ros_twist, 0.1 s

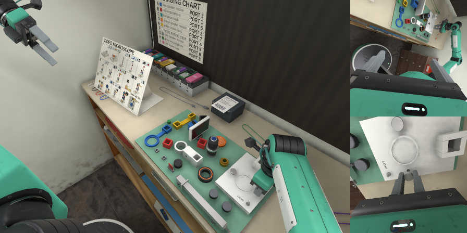R 507 -544 61, 0 0 -100, 95 -33 0, 21. L 405 145 406, 13 -64 -76, -17 -77 62, 110. Camera 132 -470 651, 62 40 -68, 52 -85 -3

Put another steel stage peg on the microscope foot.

right_twist: {linear: {x: -0.011, y: 0.004, z: -0.024}, angular: {x: 0.00, y: 0.00, z: 0.00}}
right_gripper: {position: 0.000}
left_twist: {linear: {x: 0.000, y: 0.001, z: 0.000}, angular: {x: 0.00, y: 0.00, z: 0.00}}
left_gripper: {position: 0.110}
